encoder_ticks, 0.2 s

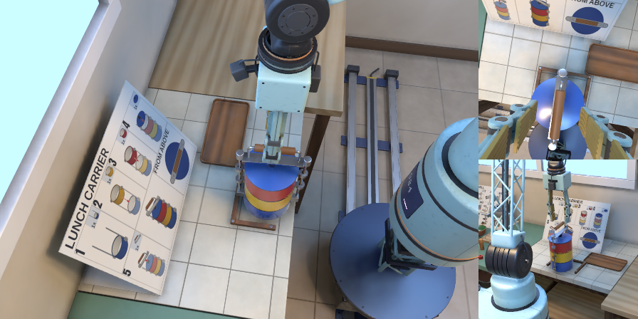R joints -10 12 129 0 39 7, 536 90 1137, 1 0 -100, 4 -100 0, 71. Torso joints 156. Camera 542 559 1836, 7 -50 -86, -99 -15 1
1934,2183,3513,2051,2490,2132,71,156

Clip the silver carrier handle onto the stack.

1938,2174,3464,2050,2550,2129,70,156
